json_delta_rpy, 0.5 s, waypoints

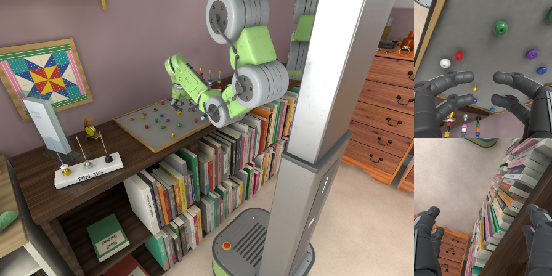R 252 -525 85, 0 -1 -100, 91 41 0, 126, tips 18 -74 147, 18 74 147, -18 74 147, -18 -74 147. L 477 66 77, 27 -31 -91, 78 63 2, 24, tips 18 20 131, 18 -20 131, -18 -20 130, -18 20 130. Base. Camera -303 665 549, 61 -57 -55, -69 -72 -3

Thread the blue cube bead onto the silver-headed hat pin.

{"right": {"position": {"x": 0.1, "y": -0.3, "z": -0.2}}, "left": {"position": {"x": -23.2, "y": -110.5, "z": -27.4}, "rotation": {"roll": 1.1, "pitch": 2.0, "yaw": -7.4}, "grip": 0.18, "thumb": {"thumb_x": 0.0, "thumb_y": -1.0, "thumb_z": 0.0}, "index": {"index_x": 0.0, "index_y": 0.1, "index_z": 0.1}, "middle": {"middle_x": 0.0, "middle_y": 1.0, "middle_z": 0.0}, "ring": {"ring_x": 0.0, "ring_y": -0.2, "ring_z": 0.1}}}
